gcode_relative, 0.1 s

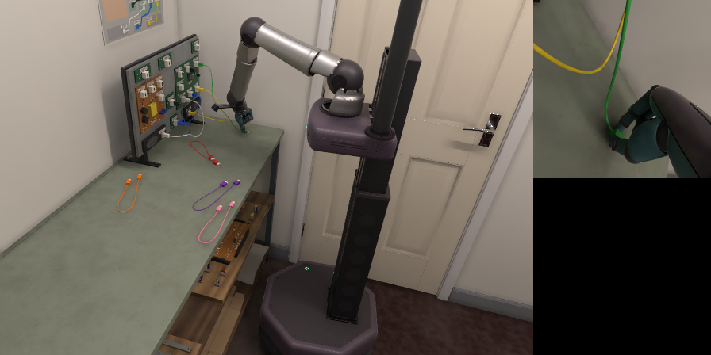R 465 -392 866, -24 -8 -97, 20 -98 4, 0, tips 16 35 125, 16 56 126, 6 44 68, -10 41 60, -22 40 55. Base. Camera 120 1258 1667, 11 -84 -53, -98 -17 7

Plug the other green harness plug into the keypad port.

M100 (little) 0.7 0.0 0.9
